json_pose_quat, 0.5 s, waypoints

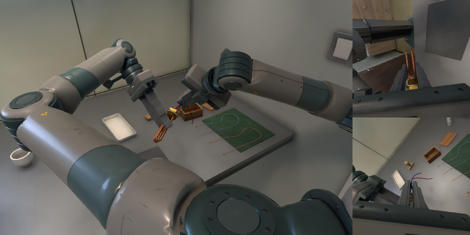R 603 337 217, 56 49 -67, -6 -78 -63, 9. L 531 387 172, -41 -56 -72, 52 50 -69, 27. Camera -44 280 609, 81 10 -57, 11 -99 -2
{"right": {"position": [0.603, 0.337, 0.217], "rotation": [0.310, -0.904, 0.126, -0.267], "gripper": 0.009}, "left": {"position": [0.531, 0.387, 0.172], "rotation": [0.096, -0.342, -0.862, 0.362], "gripper": 0.027}}

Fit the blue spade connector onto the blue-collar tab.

{"right": {"position": [0.596, 0.339, 0.215], "rotation": [0.313, -0.905, 0.124, -0.262], "gripper": 0.000}, "left": {"position": [0.533, 0.386, 0.175], "rotation": [0.092, -0.339, -0.863, 0.363], "gripper": 0.000}}
